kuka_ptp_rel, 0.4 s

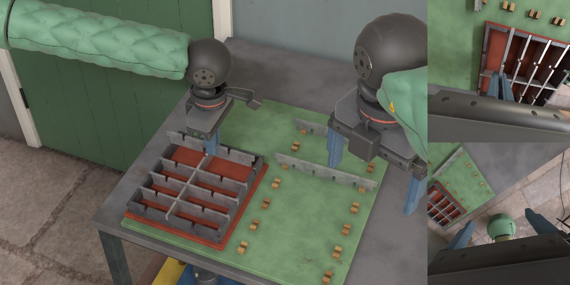R joints 108 40 -90 105 -74 98 -114, 730 -122 1070, 0 0 -100, 0 -100 0, 110. L joints 103 48 -111 102 96 -77 -18, 793 264 822, 0 1 -100, -94 -34 0, 5. Torso joints 521. Camera 212 -398 1708, 47 53 -70, 71 -70 -5

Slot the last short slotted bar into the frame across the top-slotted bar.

L: PTP_REL {A1 -0.87, A2 -0.18, A3 -0.09, A4 -0.19, A5 -0.65, A6 0.64, A7 0.13}
L: GRIP(0.0)
